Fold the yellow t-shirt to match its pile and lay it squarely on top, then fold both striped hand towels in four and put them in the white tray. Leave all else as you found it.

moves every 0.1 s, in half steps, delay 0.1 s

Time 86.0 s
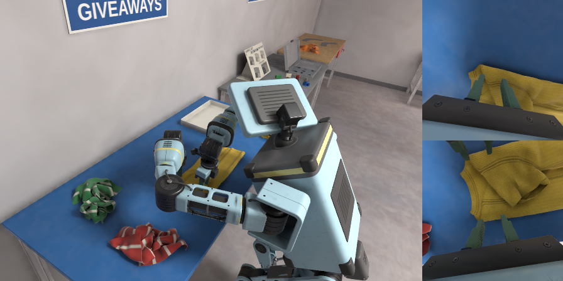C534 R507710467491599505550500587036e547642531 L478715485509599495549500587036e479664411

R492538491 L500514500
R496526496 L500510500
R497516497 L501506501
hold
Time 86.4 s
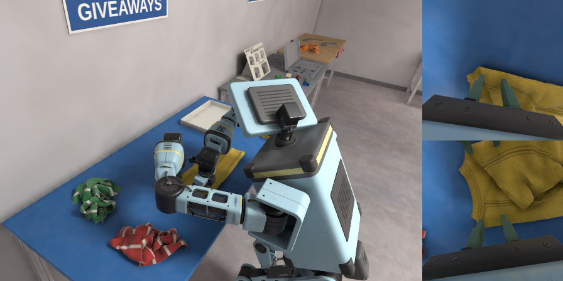C534 R505719464491599505550500587036e545648528 L478718486509599495549500587036e479666411

R500502500
L500500500
hold
R501502501 L500502500
R503508503 L500506500
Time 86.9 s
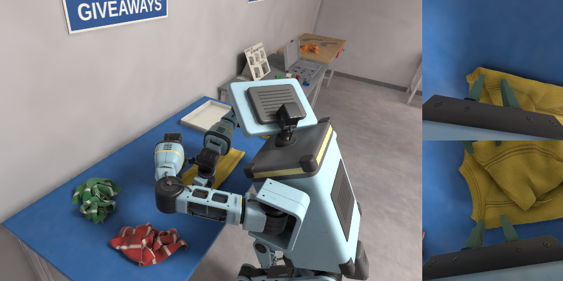C534 R505719464491599505550500587036e545648528 L478718486509599495549500587036e479666411

R503514505 L499512501
R505516507 L500516503
R505516507 L500516503
R503510505
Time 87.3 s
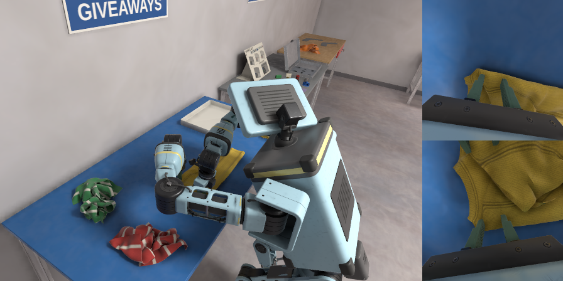C534 R506722465491599505549500587036e545649529 L478721486509599495549500587036e479667411

hold
L500500500
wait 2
R500502500 L500504500
R500506500 L500506500
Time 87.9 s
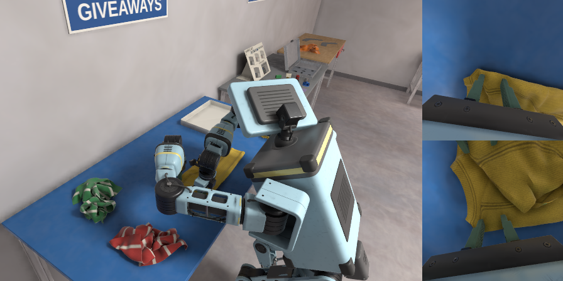C534 R506723466491599505550500587036e545650530 L478721486509599495549500587036e479668411

R500508500 L500508500
R500506500 L501508499
R500506500 L501508499
R499508501 L501508499
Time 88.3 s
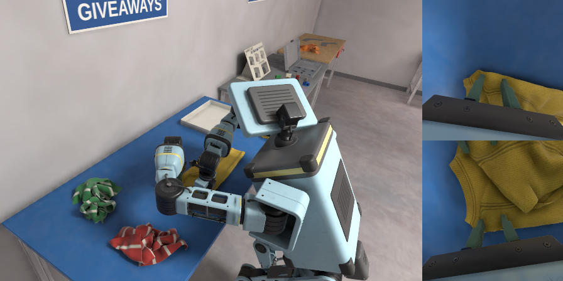C534 R506724466491599505550500587036e545650530 L478723486509599495549500587036e479668411

R499508501
R499506501
R499508501 L500506500
R499506501500500500494 L500508500499502499495
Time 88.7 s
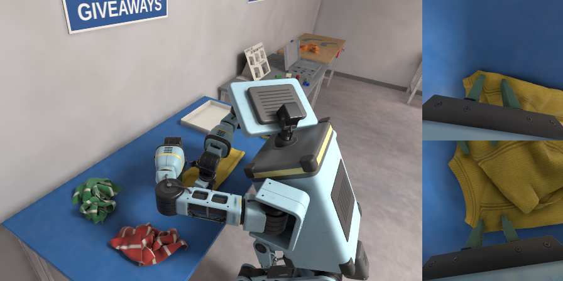C534 R506725466491599505549500587036e545651530 L478723486509600496549499587036e479669411

hold
hold
L500508497
R497508500500500500495 L500508497497498500495
hold
